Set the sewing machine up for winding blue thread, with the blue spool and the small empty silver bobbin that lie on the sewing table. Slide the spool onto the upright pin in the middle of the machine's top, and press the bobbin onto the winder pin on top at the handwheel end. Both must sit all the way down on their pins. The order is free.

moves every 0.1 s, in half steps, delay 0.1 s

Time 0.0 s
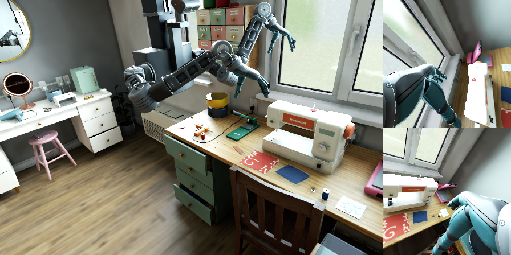C528 R553589481505600504599496488096t515488623i521606624m504606625r487607622e444579473 L611564570500600497401501514096t515512623i521394624m504394625r487393622e541591564

hold
Lm500502500
Li498500500m500519499r500511501
Li496500500m500544485r500542494
Li495500500m502556462r502564467
Lm502542456r503552448
Li498500500m502519468r503525455
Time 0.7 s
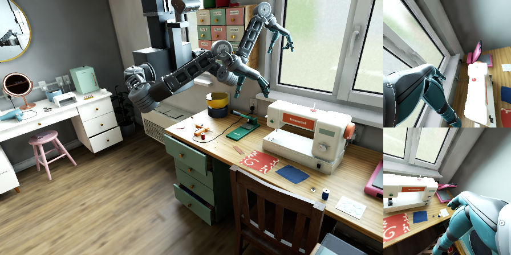C528 R553589481505600504599496488096t515488623i521606624m504606625r487607622e444579473 L611564570500600497401501514077t515512623i517395624m505447601r488448604e541591564

Lr501503475
Lm500502493r500500492
Lm500500495r500500496
B500500497
B502500489
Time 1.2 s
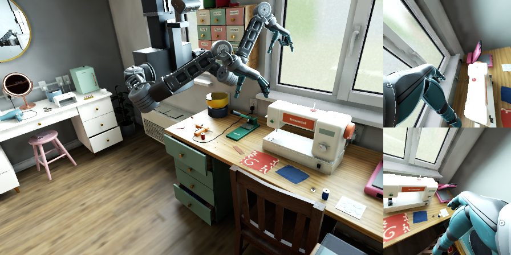C528 R553589481505600504599496488096t515488623i521606624m504606625r487607622e444579473 L611564570500600497401501514072t515512623i516395624m506457575r490460567e541591564

B504500477
B505500465
B507500454
B508500444
B510501436
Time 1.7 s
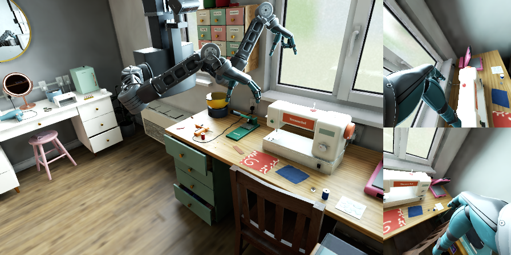C528 R540589468505600504597496476096t515488623i521606624m504606625r487607622e434579473 L608565550500600497403501526072t515512623i516395624m506456574r490460566e538591555

B511502429
B512502424
B512502421
B512503420
B512504420
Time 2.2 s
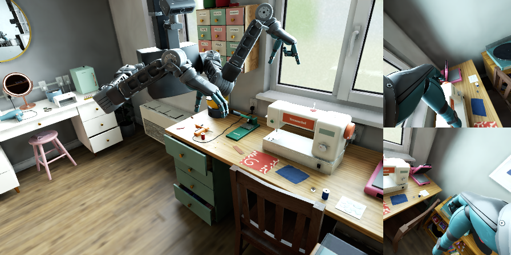C528 R505589446506600502587496451096t515488623i521606624m504606625r487607622e405579479 L593564506499600497414501551072t515512623i516395624m506456574r490460566e528591530

B511505422
B510506425
B509505431
B508505438
B507505447
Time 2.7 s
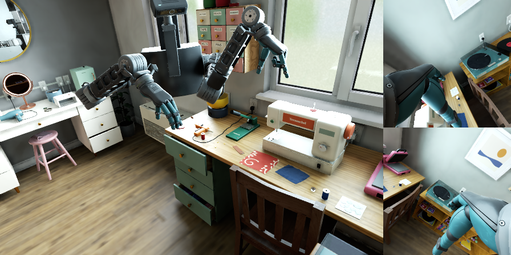C528 R468589435507600500570496429096t515488623i521606624m504606625r487607622e380579495 L568564469499600498431501572072t515512623i516395624m506456574r490460566e511591510

B505504457
B504503468
B502502479
B501501490
hold
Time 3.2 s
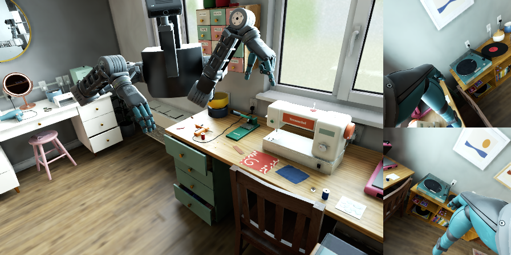C528 R450589434507600500561496421096t515488623i521606624m504606625r487607622e369579506 L554564455498600498441501581072t515512623i516395624m506456574r490460566e501591501

hold
hold
hold
hold
L512518502499496502500t500496501i500504501e510524500
L526540503497490500500t500488501i499511501e526546500
